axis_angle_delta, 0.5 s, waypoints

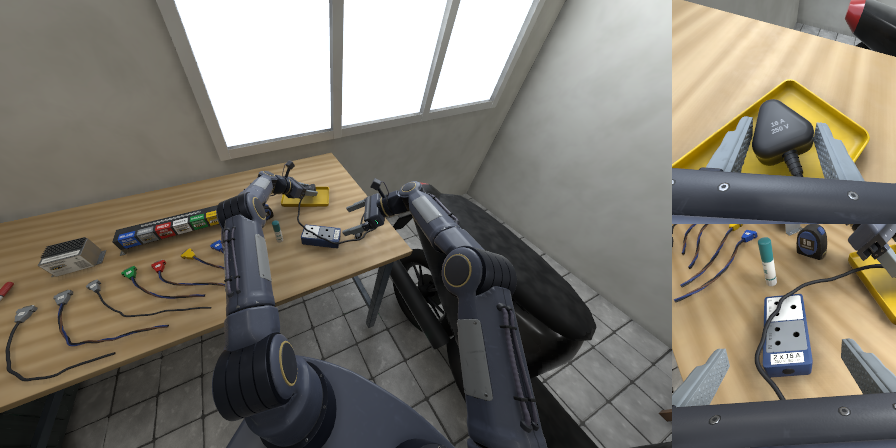R 555 261 120, -29 78 -55, 94 34 -1, 106. L 712 522 48, 77 -32 -55, -38 -92 0, 57. Camera 45 40 672, 62 33 -72, 47 -88 0

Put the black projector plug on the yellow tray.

right position: 0.0 0.0 0.0; rotation: 0.15 0.39 -0.91 0.4
left position: -0.3 0.1 1.2; rotation: 0.23 0.97 0.10 0.7; gripper: 7.7
